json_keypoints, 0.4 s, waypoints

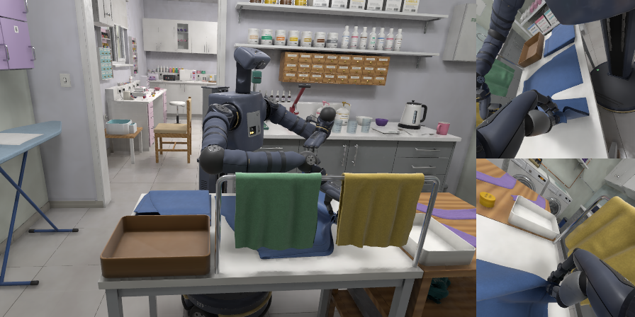R 610 -264 120, 10 0 -99, 98 18 10, 0, tips 16 31 124, 22 46 124, 6 45 125, -12 47 122, -28 49 109. L 394 74 190, 14 11 -98, 39 91 16, 0, tips 15 -55 121, 21 -69 125, 4 -71 125, -13 -63 121, -28 -66 109. Base. Camera 791 -1235 614, -49 81 -31, 85 53 4
{"right": {"points": [597.5, -264.5, 239.1, 600.3, -265.8, 118.7, 619.9, -262.1, 120.8], "thumb": [16.0, 31.2, 123.7], "index": [21.7, 46.1, 124.3], "middle": [6.4, 45.4, 125.0], "ring": [-12.5, 47.4, 122.0], "little": [-28.1, 49.2, 109.2]}, "left": {"points": [377.6, 60.4, 308.1, 397.9, 82.7, 191.6, 390.1, 64.5, 188.5], "thumb": [15.5, -55.4, 121.2], "index": [21.3, -69.3, 125.4], "middle": [3.7, -70.8, 125.2], "ring": [-12.5, -63.0, 120.8], "little": [-28.0, -66.4, 109.2]}, "base": [0.0, 0.0, 0.000]}

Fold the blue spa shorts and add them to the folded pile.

{"right": {"points": [576.8, -280.0, 249.7, 581.1, -279.8, 129.3, 600.7, -276.2, 131.7], "thumb": [18.8, 60.8, 111.6], "index": [18.7, 31.7, 116.8], "middle": [5.1, 38.8, 121.1], "ring": [-12.5, 47.3, 122.0], "little": [-27.9, 49.7, 109.2]}, "left": {"points": [344.4, 32.8, 323.7, 367.0, 57.1, 208.0, 359.2, 39.1, 204.4], "thumb": [18.8, -75.4, 109.8], "index": [20.6, -52.3, 120.7], "middle": [3.8, -61.9, 122.5], "ring": [-12.5, -65.6, 122.0]}, "base": [0.1, 0.0, 0.000]}
